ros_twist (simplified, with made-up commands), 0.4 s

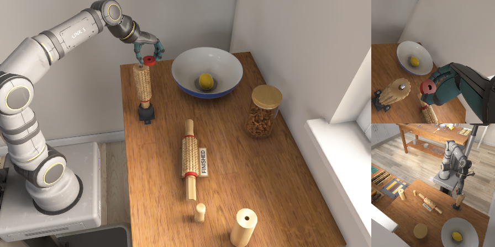R 388 273 296, 0 0 -100, 97 24 0, 32, tips 13 15 104, 20 60 105, 6 60 105. Base. Camera 352 -532 924, 12 64 -76, 98 -18 1

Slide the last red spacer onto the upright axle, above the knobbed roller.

twist: {linear: {x: -0.048, y: 0.061, z: 0.017}, angular: {x: -0.01, y: -0.02, z: 0.06}}
gripper: {position: 0.017}
thumb: {thumb_x: 0.000, thumb_y: 0.000, thumb_z: 0.000}
index: {index_x: 0.000, index_y: 0.000, index_z: 0.000}
middle: {middle_x: 0.000, middle_y: 0.000, middle_z: 0.000}
cmd_vel: {linear: {x: 0.000, y: 0.000}, angular: {z: 0.000}}
